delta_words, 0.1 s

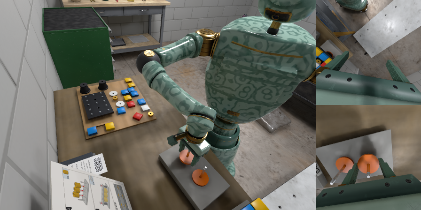R 155 557 343, 0 100 0, -56 0 83, 59. L 612 368 142, 0 100 0, 92 0 -40, 110. Base. Camera 625, 5 67 74, 100 -7 0

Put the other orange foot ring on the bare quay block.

R down 20 near 1 tipaway 0 close 10 L right 0
